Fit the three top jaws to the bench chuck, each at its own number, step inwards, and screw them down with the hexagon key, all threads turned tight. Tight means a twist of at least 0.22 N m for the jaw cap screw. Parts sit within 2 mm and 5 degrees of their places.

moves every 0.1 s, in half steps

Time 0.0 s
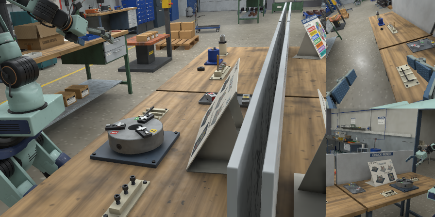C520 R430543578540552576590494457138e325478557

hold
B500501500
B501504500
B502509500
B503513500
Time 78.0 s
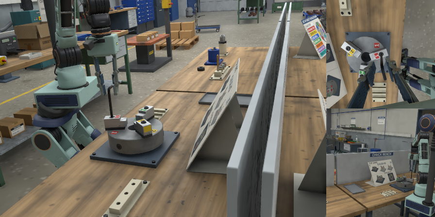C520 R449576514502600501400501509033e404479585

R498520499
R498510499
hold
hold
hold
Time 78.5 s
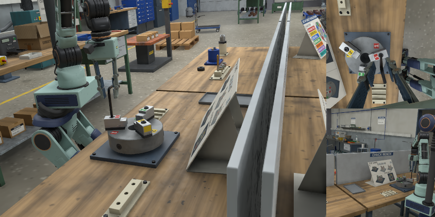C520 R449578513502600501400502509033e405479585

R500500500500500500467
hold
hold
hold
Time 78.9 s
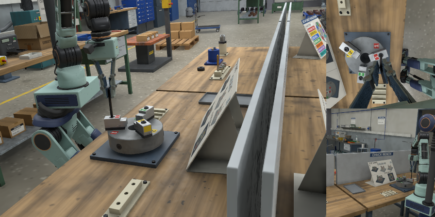C520 R449578513502600501400501509008e405479585

hold
hold
hold
hold
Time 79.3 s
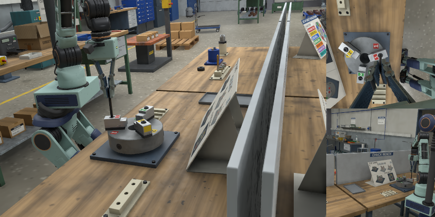C520 R449578513501600501400501509007e405479585

hold
hold
R501500498502534496500
R501500498505570494500
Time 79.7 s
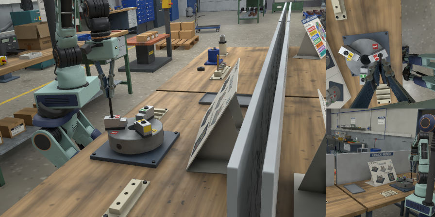C520 R449578513502600502404501526007e405479584

R500500496505578494500
R502500496505574496500
R502500496505568496500
R501500498504564497500
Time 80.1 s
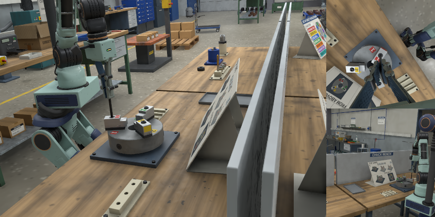C520 R448578512505600504431501572007e406479584

R503500499502558496500
R502500501501550498500
R502500501501530498500
R502500501500512500500
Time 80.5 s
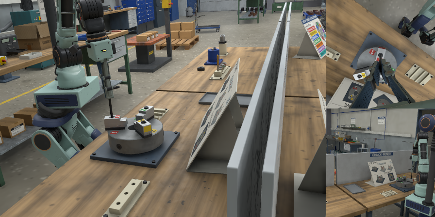C520 R448578512507600503453501588008e407479585

hold
hold
R502500501500486500500
R502496501500474500500
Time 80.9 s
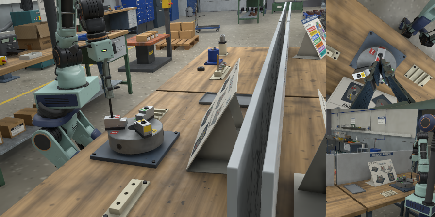C520 R449578512506600503448500585007e407479585

R500484500500480500500
R502470501499490497500
R517470511498486495500
R536480526500474491500
